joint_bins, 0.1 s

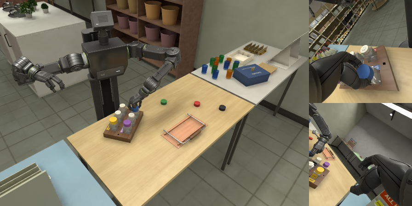R joints 141 104 -103 116 121 -65 -21, 400 -364 353, 38 32 -87, 67 55 50, 55, tips 12 6 104, 20 73 105, 5 73 105, -8 34 55, -18 33 50. L joints 98 37 -106 104 124 -51 -54, 437 34 105, 0 -1 -100, 28 96 -1, 36, tips 18 -14 104, 18 -65 105, 4 -62 104, -8 -36 47, -18 -35 42. Torso joints 656. Base. Camera 1409 -393 970, -68 40 -61, 49 87 2

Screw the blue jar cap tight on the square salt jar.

128 128 128 128 128 128 128 172 128 128 128 128 128 128 128 128 128 128 128 128 128 128 128 129 128 128 128 128 127 128 73 132 137 130 127 123 129 127 126 129 128 128 128 128 128 128 128 128 128 128
